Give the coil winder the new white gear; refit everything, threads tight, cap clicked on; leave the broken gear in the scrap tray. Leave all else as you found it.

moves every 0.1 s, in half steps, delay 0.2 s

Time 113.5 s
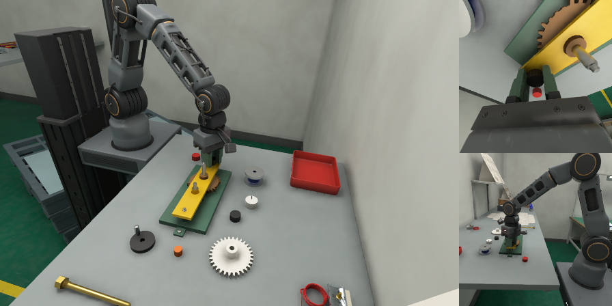C531 R493604406500600500425500434030e436507448

R500500500500508500500
R500500500499546502500
R500500500499588502500
R500500500500606500500
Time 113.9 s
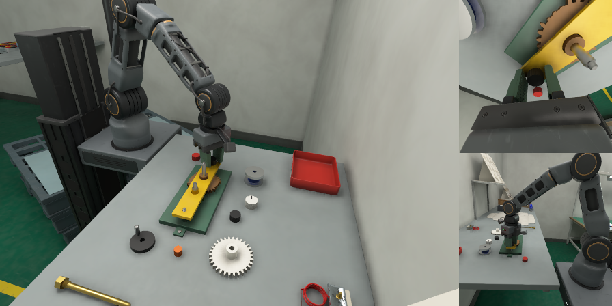C531 R493603406500600500416500446034e436507448

R500500500500608500500
R500500500500610500500
R500502500498610499500
R500502500498610499500
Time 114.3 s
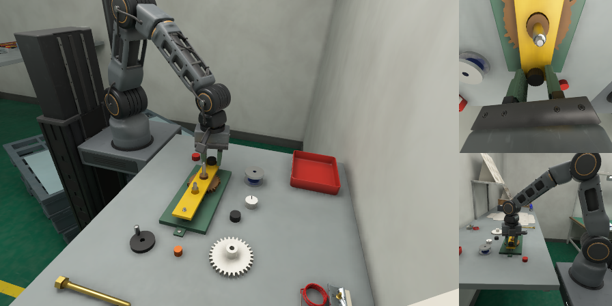C531 R493603406500600500401500514034e436507448

R500500500500608500500
R500500500500610500500
R500500500500610500500
R500500500500610500500
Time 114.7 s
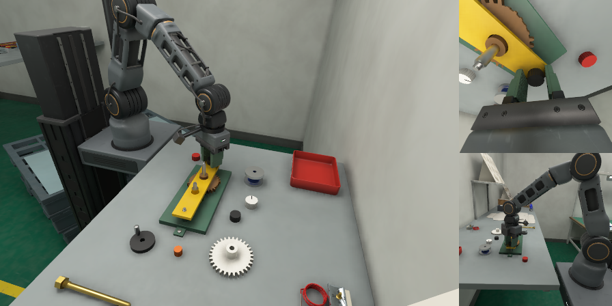C531 R493603406500600500453500588034e436507448

R500500500500608500500
R500500500499608502500
R500500500500610500500
R500500500500610500500
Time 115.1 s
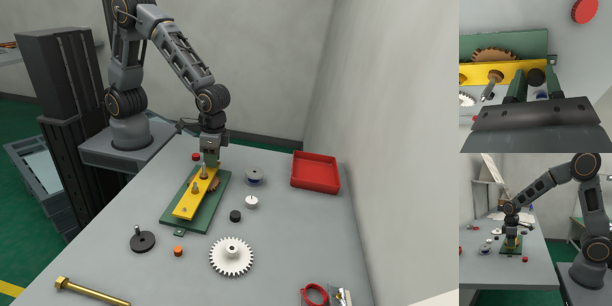C531 R493603406500600500534500594034e436507448

R498500499500608500500
R500500500500608500500
R500500500500610500500
R500500500499610502500
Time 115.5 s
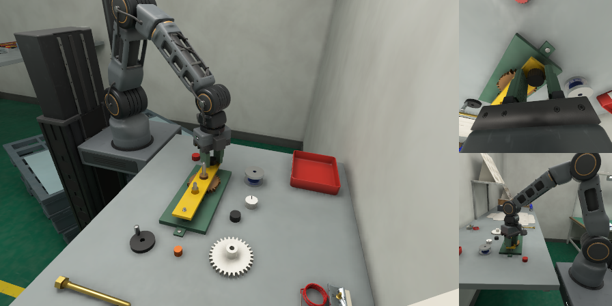C531 R493603406500600500592500539034e436507447

R500500500497610501500
R500500500498610499500
R500500500498610499500
R500500500500608500500
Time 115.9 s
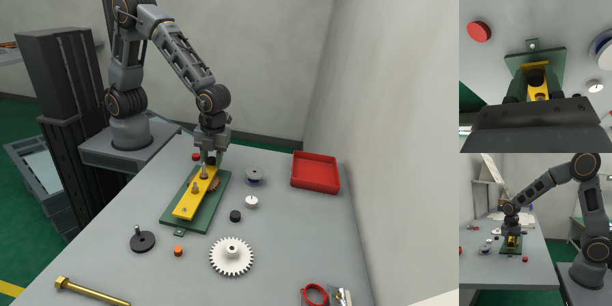C531 R493603406500600500590500457034e436507448

R500500500500608500500
R500500500500610500500
R500500500500610500500
R500500500498608499500
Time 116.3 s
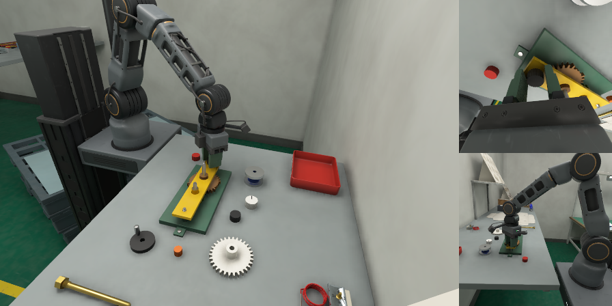C531 R493603406500600500529500404034e436507447

R500500500497602501500
R500500500500564500500
R501500498500522500500
R500500500
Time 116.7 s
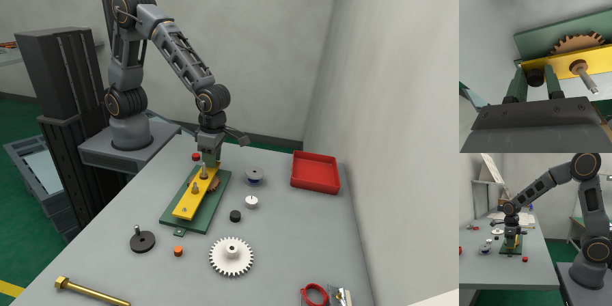C531 R493603406500600500464500407034e436507448

R500500500500500500466
R500500500
hold
hold
hold
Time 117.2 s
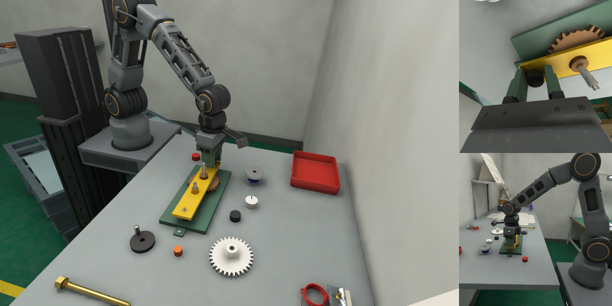C531 R493604406500600500460500408034e436507447

hold
R500500500500492500500
R500500500500454500500
R500500500500412500500
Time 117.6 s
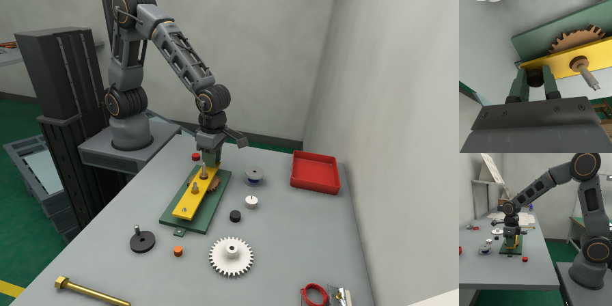C531 R493604406500600500461500408027e436507447

R500500500500394500500
R500500500502390501500
R500500500502390501500
R500500500502390501500
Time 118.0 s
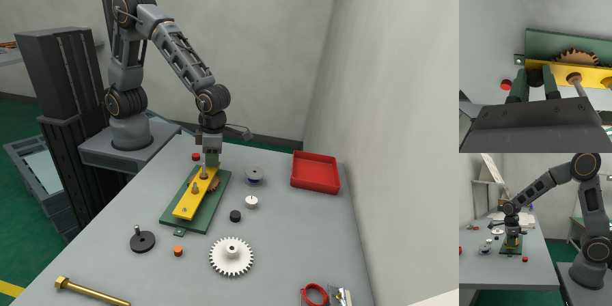C531 R493604406500600500525500403027e436507448

R500498500502392501500
R501498498502390501500
R501498498502390501500
R501498498502390501500
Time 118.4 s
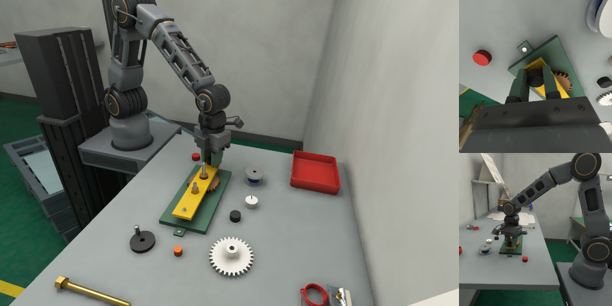C531 R493603406500600499588499453027e436507448

R501498498502392501500
R501498498502390501500
R501498498501390503500
R501498498499390502500
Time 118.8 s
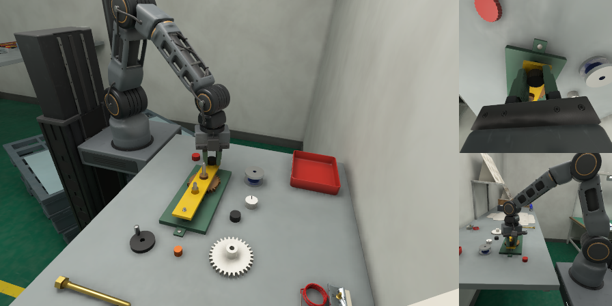C531 R493603406501600500594499534027e436507448

R501498498500390500500
R501498498500390500500
R501498498500392500500
R501498498500390500500
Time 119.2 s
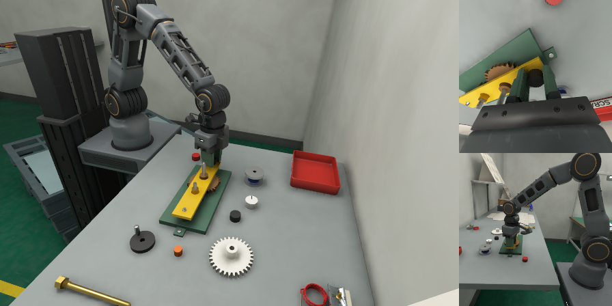C531 R493603406500600500547500588027e436507448

R501498498500390500500
R501498498502390501500
R501496498502390501500
R500496500502392501500
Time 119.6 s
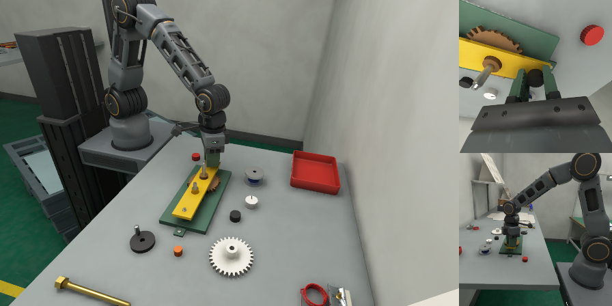C531 R493603406500600500457500590027e436507448

R500496500502392501500
R500496500502390501500
R500496500502390501500
R500496500502390501500
